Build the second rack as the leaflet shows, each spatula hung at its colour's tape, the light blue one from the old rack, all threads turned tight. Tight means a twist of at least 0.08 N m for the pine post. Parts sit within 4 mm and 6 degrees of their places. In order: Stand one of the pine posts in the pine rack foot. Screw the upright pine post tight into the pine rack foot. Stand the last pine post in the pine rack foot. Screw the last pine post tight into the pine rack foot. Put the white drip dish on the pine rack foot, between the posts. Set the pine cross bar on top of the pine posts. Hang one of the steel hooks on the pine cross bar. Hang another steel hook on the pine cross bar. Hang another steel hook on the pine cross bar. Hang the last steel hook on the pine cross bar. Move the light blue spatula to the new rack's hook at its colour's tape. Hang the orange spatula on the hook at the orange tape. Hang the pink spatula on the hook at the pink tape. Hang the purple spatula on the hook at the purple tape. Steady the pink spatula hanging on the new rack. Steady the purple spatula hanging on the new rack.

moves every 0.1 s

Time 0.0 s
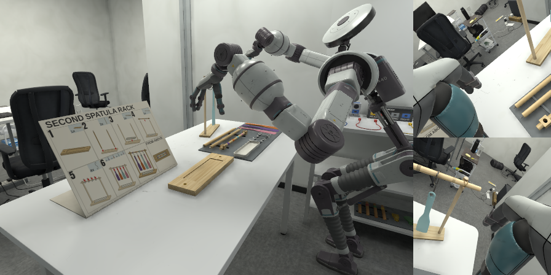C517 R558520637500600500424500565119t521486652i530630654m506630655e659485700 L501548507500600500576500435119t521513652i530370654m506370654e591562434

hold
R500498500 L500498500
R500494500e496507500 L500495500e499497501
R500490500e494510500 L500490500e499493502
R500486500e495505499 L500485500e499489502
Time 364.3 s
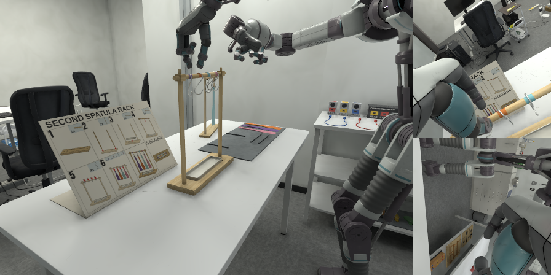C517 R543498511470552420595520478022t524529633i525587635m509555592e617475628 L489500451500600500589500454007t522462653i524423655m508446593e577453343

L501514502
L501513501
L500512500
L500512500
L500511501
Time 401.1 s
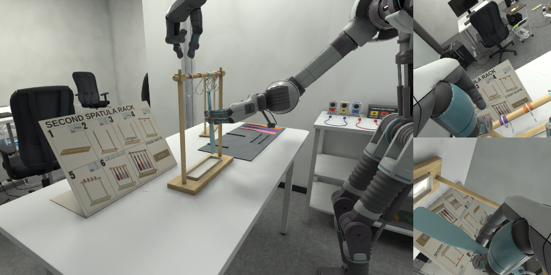C517 R504547468414518548452501412015t522540653i530576654m505576654e610536568 L483491440499600500589500454007t522462653i524423655m508446593e580451341

Rt500499500i500501500m500501500
hold
Rt500499500i500501500m500501500
Rt500499500i500501500m500501500
Rt500498500i500503500m500503500
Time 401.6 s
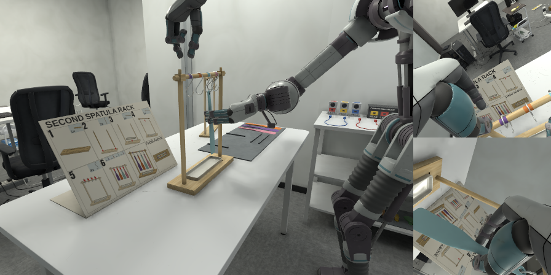C517 R504547468414518548452501412019t521538653i530577654m505577654e610536568 L483491440499600500589500454007t522462653i524423655m508446593e580451341

Rt500496500i500504500m500504500
Rt500496500m500504500
Ri500502500
Rm500502500
hold
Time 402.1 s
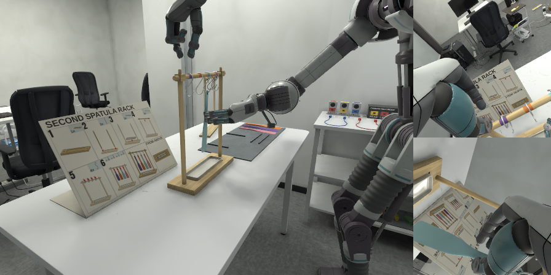C517 R504547468414518548452501412027t521534653i530581654m505582654e610536568 L483491440499600500589500454007t522462653i524423655m508446593e580451341

hold
hold
R501500500
R503499499
R506499497
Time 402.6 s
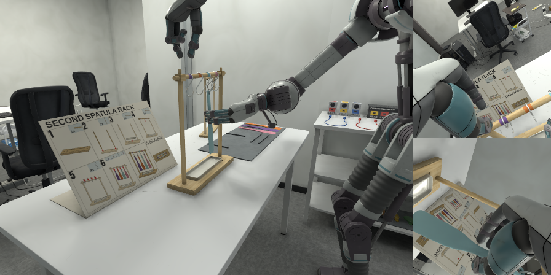C517 R505546468414518548452501412028t521534653i530581654m505582654e610536568 L483491440499600500589500454007t522462653i524423655m508446593e580451341

R508499495
R509498495
R508498495
R508499495
R506499497
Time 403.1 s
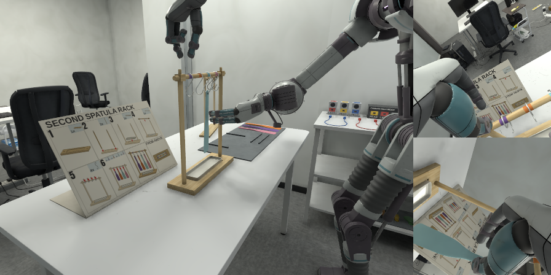C517 R509546465414518548452501412028t521534653i530581654m505582654e612538567 L483491440499600500589500454007t522462653i524423655m508446593e580451341

R502499499
hold
hold
hold
hold
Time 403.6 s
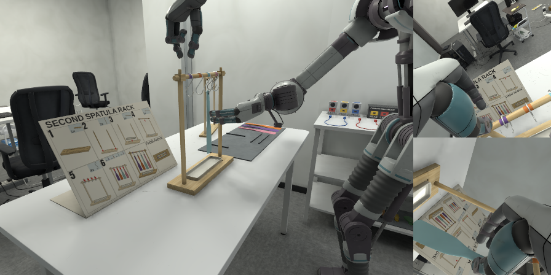C517 R510546465414518548452501412028t521534653i530581654m505582654e612538567 L483491440499600500589500454007t522462653i524423655m508446593e580451341

hold
hold
hold
hold
hold
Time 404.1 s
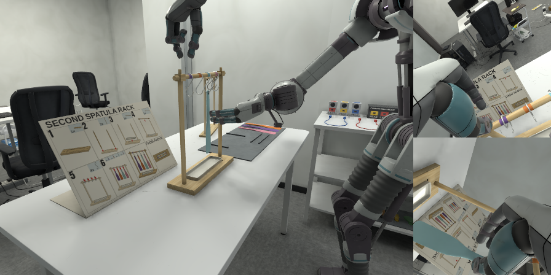C517 R510546465414518548452501412028t521534653i530581654m505582654e612538567 L483491440499600500589500454007t522462653i524423655m508446593e580451341

hold
hold
hold
hold
hold
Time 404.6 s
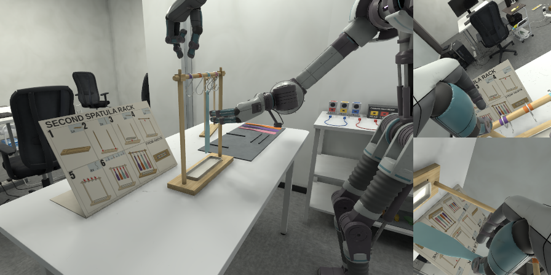C517 R510546465414518548452501412028t521534653i530581654m505582654e612538567 L483491440499600500589500454007t522462653i524423655m508446593e580451341

hold
hold
hold
hold
hold
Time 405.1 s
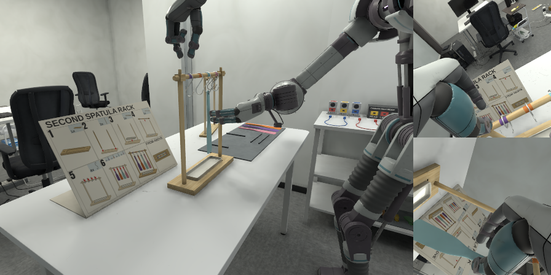C517 R510546465414518548452501412028t521534653i530581654m505582654e612538567 L483491440499600500589500454007t522462653i524423655m508446593e580451341

hold
R502500499
R513497493
R525495486e504506493
R528494484e504506492
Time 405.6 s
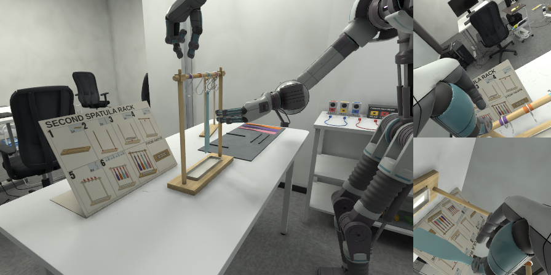C517 R517544462414518547452501412028t521534653i530581654m505582654e613539566 L483491440499600500589500454007t522462653i524423655m508446593e580451341

R524495486e504506492
R513497493
R504500498
hold
hold
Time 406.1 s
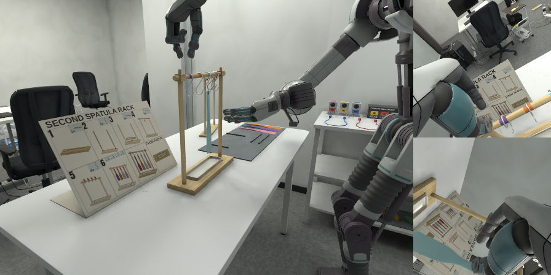C517 R521543459414518548452501412028t521534653i530581654m505582654e614541563 L483491440499600500589500454007t522462653i524423655m508446593e580451341

Ri499501501
Rt500495501i499508502m501496498
Rt500481502i497523503m501481483
Rt500469502i494535501m502475463
Rt500461498i493533497m502478453
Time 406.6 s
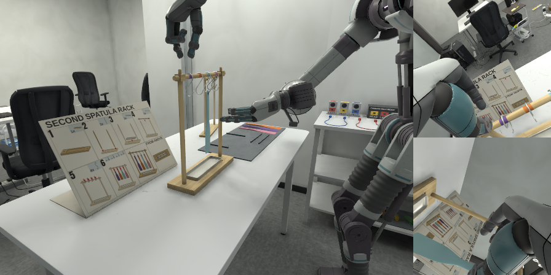C517 R521543459414518548452501412057t521509656i525613657m507558624e614541563 L483491440499600500589500454007t522462653i524423655m508446593e580451341

Rt501471496i495523495m502493461
Rm501499479
Rt500494498m500500491
hold
Rm500500498
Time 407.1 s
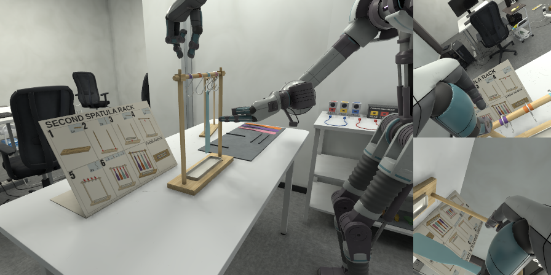C517 R521543459414518548452501412084t522486652i522628653m508554593e614541563 L483491440499600500589500454007t522462653i524423655m508446593e580451341

hold
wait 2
R507501512499500496500t500507502i500498501
R515503526498500492500t500511501i500495501
R520505537497501488500t500513501i500492501e515498534
R523506543496501486500t500511500i500491500e516496539
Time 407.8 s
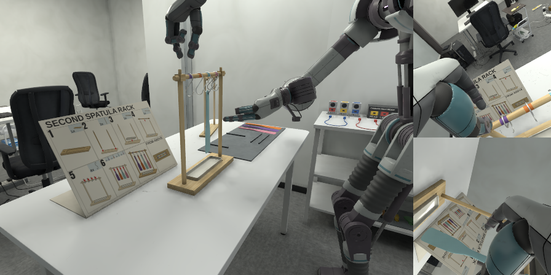C517 R527545468417528547452504412071t522497653i522622654m508554593e618541572 L483491440499600500589500454007t522462653i524423655m508446593e580451341

R524506546496501486500t500510500i500490500e519494541
R523508547496502485500t500510500i500490500e520493541
R521506547496503485500t500509498i499490500e520489540
R520507547495503485500t500510492i499490496e521488540
R520507548495503485500t502511484i501490491e522485541
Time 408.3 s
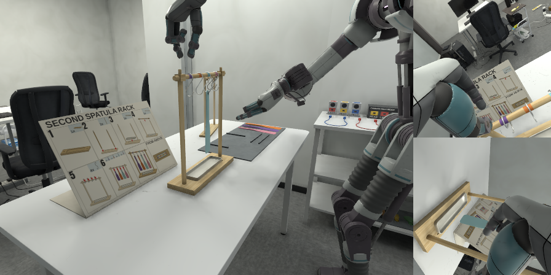C517 R539550493429553546452510413045t522514651i521605653m508554593e629536595 L483491440499600500589501454007t522462653i524423655m508446593e580451341

R519508549495503484500t502510483i502490486
R517507549495503484500t502507488i503491485
R517509549494503485500t500507495i502491490
R516509550494503485500t500508499i502491496
R515509550494503486500t500509500i501490500
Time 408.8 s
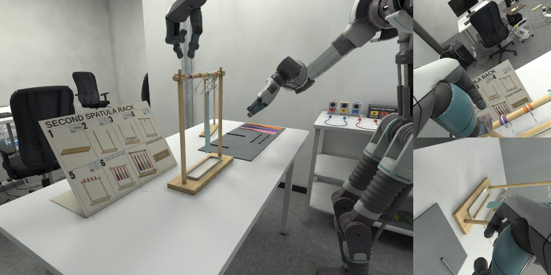C517 R550555519448575542451515414023t524528634i525588635m508554593e643525617 L483491440499600500589500454007t522462653i524423655m508446593e580451341

R513508550494504487500i500495500e528470537
R513510551494504487500i500495500
R512509551494503487500t500499500
R513511551494503487500t500500499i500498500
R512510551494503489500t500502500
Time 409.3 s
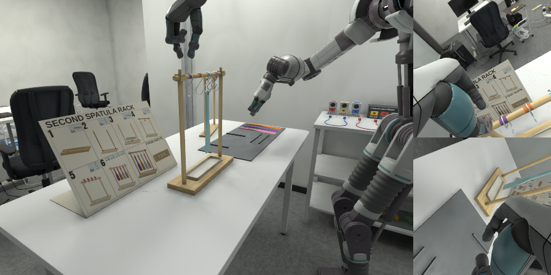C517 R559561546470589535450517415013t524534633i526580636m508554593e660509635 L483491440499600500589500454007t522462653i524423655m508446593e580451341

R511511552494503490500t500501499i500498499m500500499
R511511552493502490500t500501500i500500499m500500501
R512511551493502490500t500501500m500500501
R512511551493502491500i500501500
R512512551493502492500
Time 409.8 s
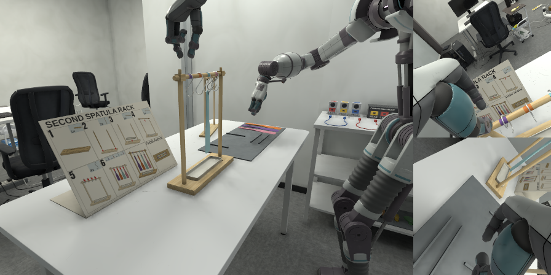C517 R566567574488596525450516415011t524536633i526580635m508554593e676494645 L483491440499600500589500454007t522462653i524423655m508446593e580451341

R512512551493502493500
R512512550494502494500
R513512550494501496500
R515513550494501497500
R516513550494501497500e516485504
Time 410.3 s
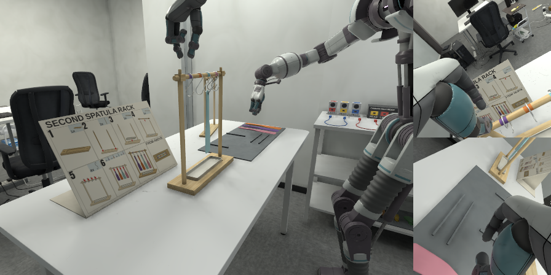C517 R574574601497599513449510414011t524536633i526580635m508554593e688485649 L483491440499600500589500454007t522462653i524423655m508446593e580451341

R516513550494501497500
R517512550494500498500
R519514549494500499500
R519513548495500501500
R518515545496500501500
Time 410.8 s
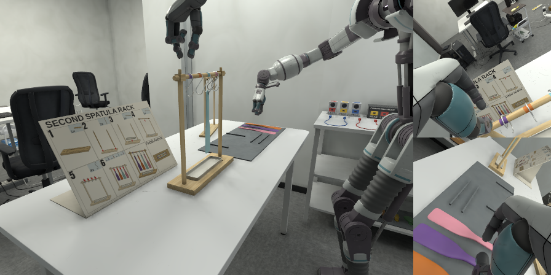C517 R583581627499600501449500414011t524536633i526580635m508554593e695481650 L483491440499600500589500454007t522462653i524423655m508446593e580450341

R514523532497500501500
R508530518
R504531507e493513497
R500524502
R499513500
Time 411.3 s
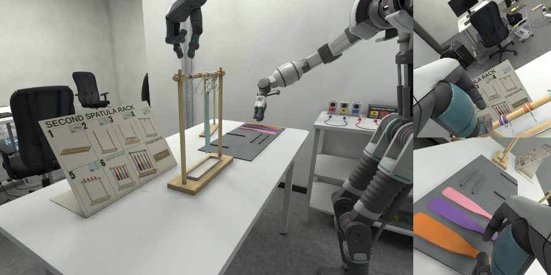C517 R587594637498600498449497414011t524536633i526580635m508554593e694486648 L483491440499600499589500454007t522462653i524423655m508446593e580451341

R500504499
hold
hold
hold
R500502499
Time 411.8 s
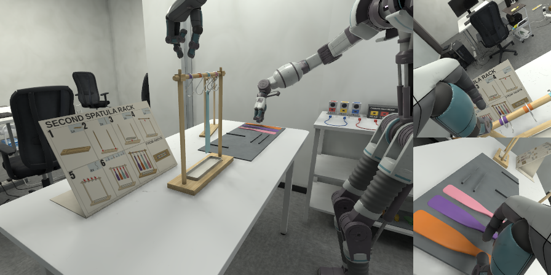C517 R588595637498600498449498414011t524536633i526580635m508554593e694487648 L483491440499600500589500454007t522462653i524423655m508446593e580450341

R501504499
R502505499499500500500
R503504499
R503505499
R502505500500501499500
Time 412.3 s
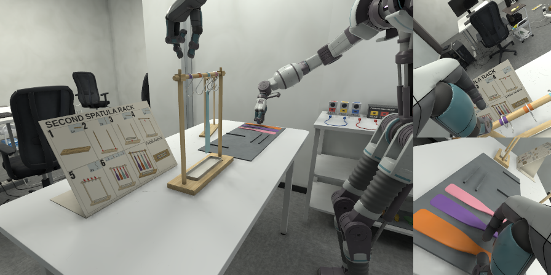C517 R589598636498600498449497414011t524536633i526580635m508554593e694488648 L483491440499600500589500454007t522462653i524423655m508446593e580450341

R501505500
R501505500
R501506500
R500505500
R500505499
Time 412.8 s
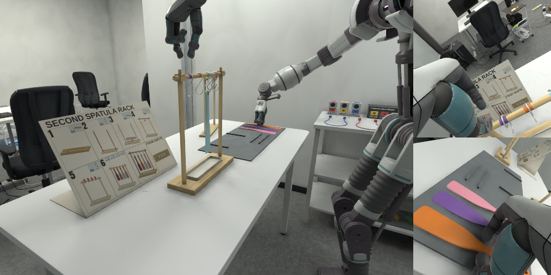C517 R589601636499600497448497414011t524536633i526580635m508554593e693490647 L483491440499600500589500454007t522462653i524423655m508446593e580451341

R500505499
R500505500
R500505500
R500500500
Ri500500501
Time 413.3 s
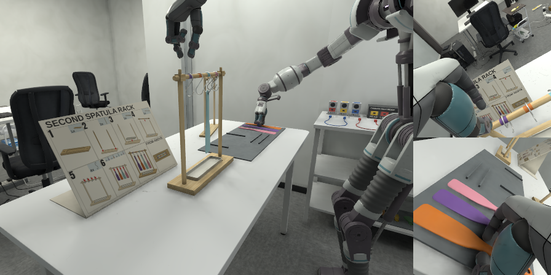C517 R589602636499600498448498414011t524536633i526580635m508554593e693491647 L483491440499600500589500454007t522462653i524423655m508446593e580450341

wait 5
R500502500
hold
Ri499500500
hold
hold
Rt500503500i500497500
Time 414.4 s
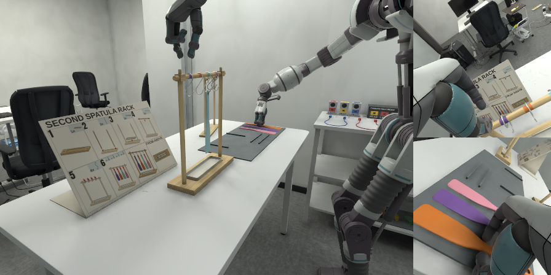C517 R589602636499600497448497414011t524536633i526580635m508554593e693491647 L483491440499600500589500454007t522462653i524423655m508446593e580451341

Rt500504500i500496500
R500501500i500496500
Rt500503500i500496500
Ri500496500
Rt500502500i500496500
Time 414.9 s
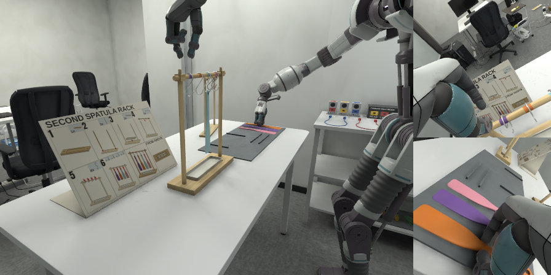C517 R589602636499600497448497414004t524540633i527575635m508554593e693491647 L483491440499600500589500454007t522462653i524423655m508446593e580451341

Rt500499500i500499500m500500499
Rt500501499i500499499m500500497
Ri500499499m500499496
Rt500503499i500497499m500500496
R500501500m500500496
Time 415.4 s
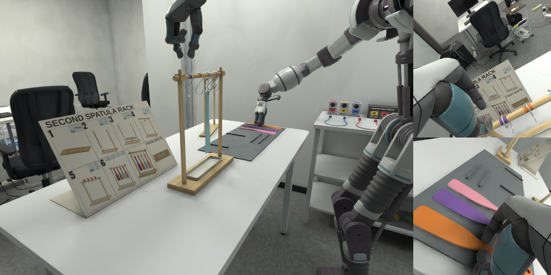C517 R589602636499600497448497414003t524541632i527573634m509554589e693491647 L483491440499600500589500454007t522462653i524423655m508446593e580451341

Rm500500496
Rm500500496
R500500500t501505499i501496499m500500496
Rt501506498i501495498m500500496
R500499500t501506498i501495498m500500496
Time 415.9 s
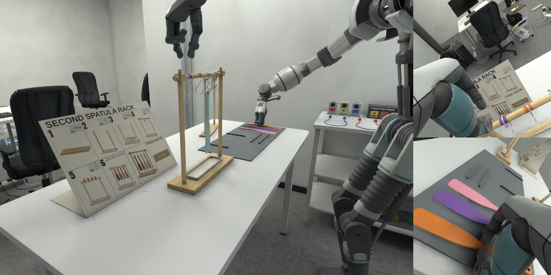C517 R589602636499600498448497414000t524543632i527571634m509554582e693491647 L483491440499600500589500454007t522462653i524423655m508446593e580451341

R499498500t501507498i501494498
R499497500m500501498
R500495500i501493497m500501498
R500493500t501507497
R500492500
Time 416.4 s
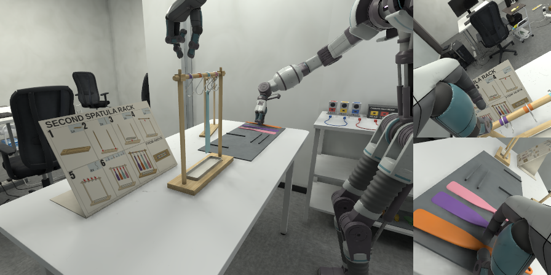C517 R589600636499600498448497414000t524543633i527571635m509555579e694489647 L483491440499600500589500454007t522462653i524423655m508446593e580450341

R500492500
R501494500
R500496500
R500499500
hold
hold
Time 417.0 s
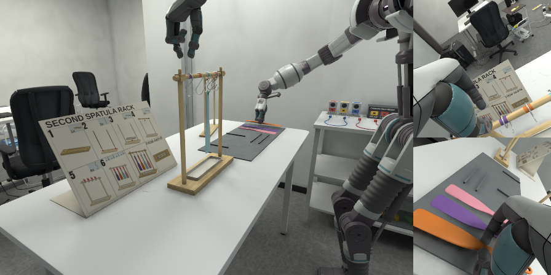C517 R589597636499600498448497414000t524543633i527571635m509555579e694488648 L483491440499600500589500454007t522462653i524423655m508446593e580451341

R500490500
R500479499
R498469493500500501500
R497467484501500501500
R492472470501500502500
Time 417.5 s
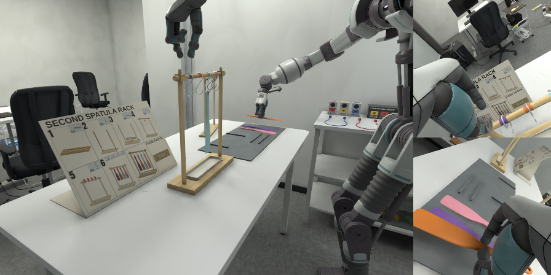C517 R588586633498600499448498414000t524543633i527571635m509555579e698481650 L483491440499600500589500454007t522462653i524423655m508446593e580450341

R488480457501499503500
R486486450501499504500
R485486450502500504500e495498501
R486486450502500504500
R486486450501500504500
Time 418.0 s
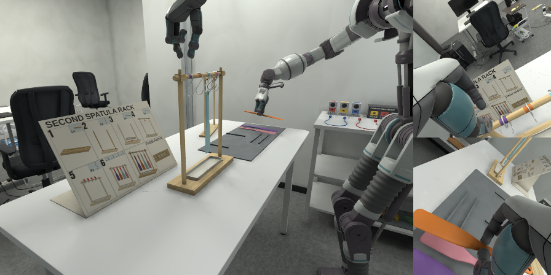C517 R580577607492600503449498414000t524543633i527571635m509555579e696480650 L483491440499600500589500454007t522462653i524423655m508446593e580450341

R487487449501499504500
R486486450501499504500
R486485451502500504500
R486486450502500504500
R486486450501500504500
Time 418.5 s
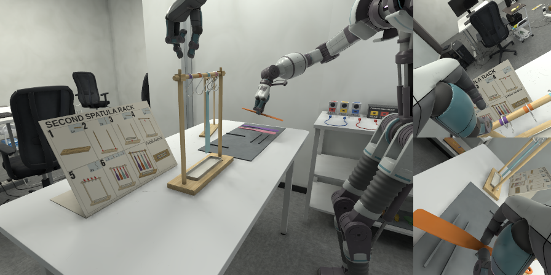C517 R573569580485599506450497414000t524543633i527571635m509555579e689487648 L483491440499600500589500454007t522462653i524423655m508446593e580450341

R487486450501499504500e477518494
R487486450502499504500e474520492
R486487450502500504500e472524489
R486486451502500504500
R487487450502499504500
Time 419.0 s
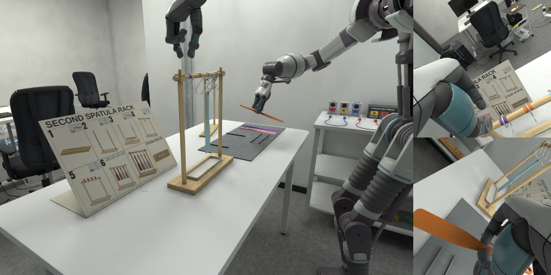C517 R565562553478597510450497413000t524543633i527571635m509555579e675499643 L483491440499600499589500454007t522462653i524423655m508446593e580451341

R486486450502499504500
R486486450502500504500
R486486450501500504500
R487486450502499504500
R487486450502499504500
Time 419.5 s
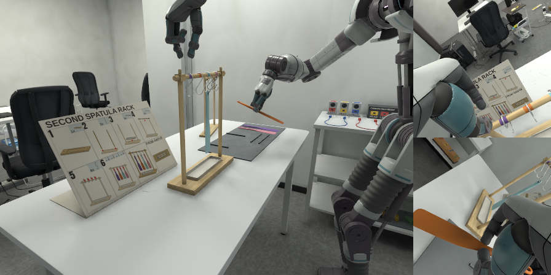C517 R557554526471595513451497413000t524543633i527571635m509555579e655514630 L483491440499600499589500454007t522462653i524423655m508446593e580451341

R486486450502500504500
R486487450502500504500
R486486450502500504500
R487486450502499504500
R487486450502499504500e459509460
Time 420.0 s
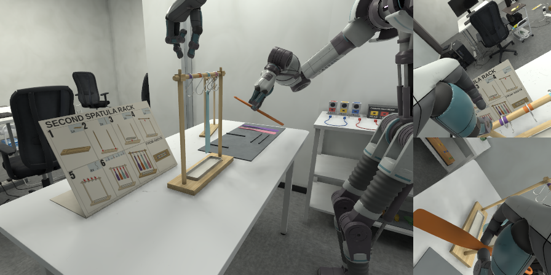C517 R549547499464592516452497412000t524543633i527571635m509555579e632526610 L483491440499600499589500454007t522462653i524423655m508446593e580451341

R486487450502500504500
R486486451502500504500
R487487450502499504500
R486486450502499504500
R487486450502500504500
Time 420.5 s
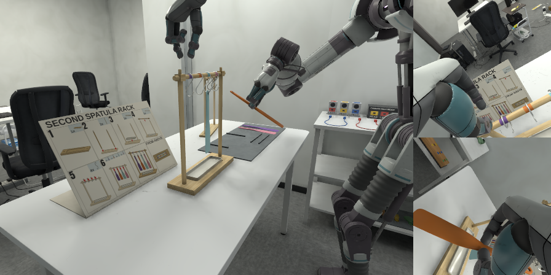C517 R541539472458589520453497412000t524543633i527571635m509555579e612528585 L483491440499600499589500454007t522462653i524423655m508446593e580450341

R487486450502500504500
R486486450501499504500
R486487451501499504500e474491455
R486487453502500505500e476489457
R485488458502500504500e480489460
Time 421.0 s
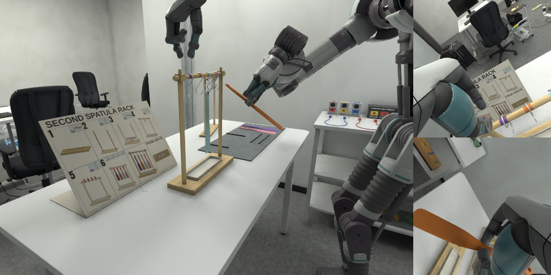C517 R533532446452585523453497412000t524543633i527571635m509555579e597525560 L483491440499600499589500454007t522462653i524423655m508446593e580450341

R481494474501499503500e486492475
R477498492e492494492
R477502505e497496503
R481502510e499496507
R489502508
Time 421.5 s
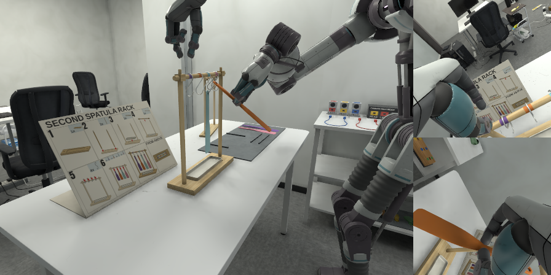C517 R522531441450583524453497412000t524543633i527571635m509555579e592521554 L483491440499600500589500454007t522462653i524423655m508446593e580450341

hold
hold
hold
R496502503498501500500
R492503506497502500500
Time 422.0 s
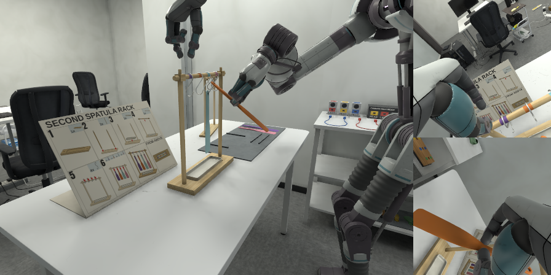C517 R521531442450583523453496412000t524543633i527571635m509555579e593521555 L483491440499600500589500454007t522462653i524423655m508446593e580451341

R490503507496502499500
R491501506496502499500
R495500503
R499500500
R500500499
